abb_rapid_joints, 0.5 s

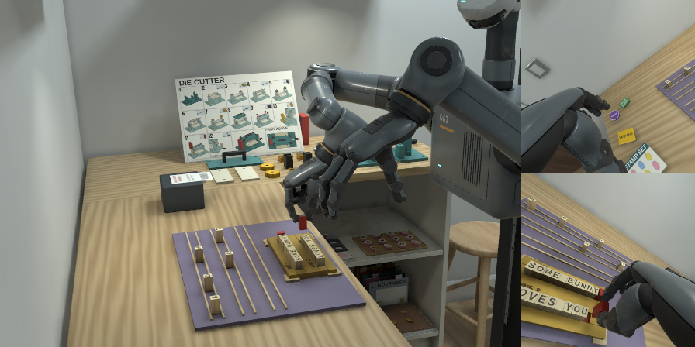R joints 74 72 -66 131 -122 90 -85, 448 -124 906, 0 1 -100, 95 -32 0, 3, tips 17 32 124, 25 60 125, 6 44 68, -13 41 60. L joints 26 80 10 125 79 -96 40, 504 337 1111, 0 0 -100, -100 0 0, 96, tips 17 13 122, 29 -106 123, 6 -107 125, -18 -107 121. Torso joints 563. Camera 875 1169 1449, -24 -92 -31, -96 26 -4
T_ROB_R: MoveAbsJ [74.2,72.3,-65.8,131.4,-121.7,89.6,-85.4], vmax, fine, tool0;
T_ROB_R: g_MoveTo 3.5;
T_ROB_R: Set_thumb [16.6,32.1,123.6];
T_ROB_R: Set_index [24.7,60.5,125.3];
T_ROB_R: Set_middle [5.6,43.6,67.5];
T_ROB_R: Set_ring [-13.4,41.4,59.5];
T_ROB_L: MoveAbsJ [26.4,80.5,10.0,124.9,78.7,-95.7,39.7], vmax, fine, tool0;
T_ROB_L: g_MoveTo 96.0;
T_ROB_L: Set_thumb [16.9,12.7,121.9];
T_ROB_L: Set_index [29.1,-106.0,123.5];
T_ROB_L: Set_middle [5.6,-106.9,124.6];
T_ROB_L: Set_ring [-18.0,-107.0,121.0];
Set_torso [563.3];

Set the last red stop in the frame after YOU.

T_ROB_R: MoveAbsJ [71.8,70.0,-68.4,131.4,-126.8,88.9,-82.5], vmax, fine, tool0;
T_ROB_R: g_MoveTo 0.0;
T_ROB_R: Set_thumb [17.7,37.8,122.4];
T_ROB_R: Set_index [24.7,55.8,123.6];
T_ROB_R: Set_middle [5.6,43.7,67.4];
T_ROB_R: Set_ring [-13.2,41.5,59.5];
T_ROB_L: MoveAbsJ [26.3,80.4,10.1,125.0,78.7,-95.7,39.7], vmax, fine, tool0;
